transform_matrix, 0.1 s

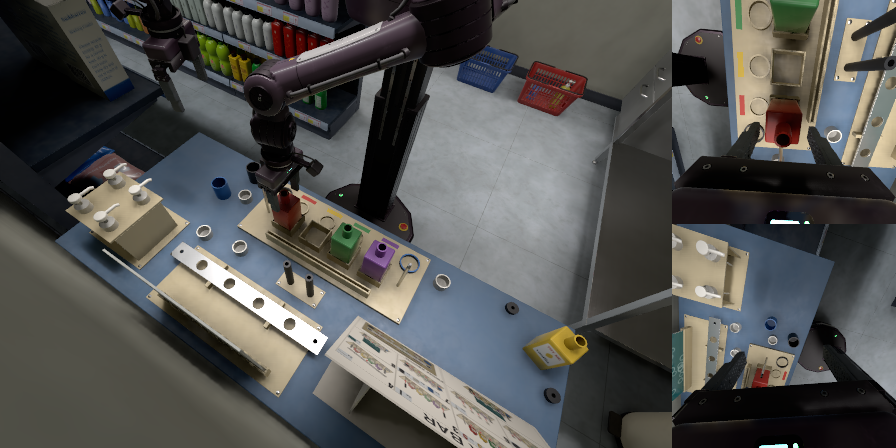R 465 -312 300, 0 0 -100, -93 -36 0, 110. L 490 -51 127, 0 0 -100, 100 0 0, 68. Base. Camera 825 272 719, -48 -25 -84, -53 85 4
right matrix: 0.358 -0.934 0.002 0.465 -0.934 -0.358 0.004 -0.312 -0.003 -0.004 -1.000 0.300; gripper: 0.110
left matrix: 0.004 1.000 0.001 0.490 1.000 -0.004 0.004 -0.051 0.004 0.001 -1.000 0.127; gripper: 0.068
base: 0.000 0.000 0.000

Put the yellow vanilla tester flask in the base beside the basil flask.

right matrix: 0.358 -0.934 0.003 0.465 -0.934 -0.358 0.002 -0.312 -0.001 -0.003 -1.000 0.300
left matrix: 0.005 1.000 -0.002 0.489 1.000 -0.005 0.005 -0.047 0.005 -0.002 -1.000 0.156
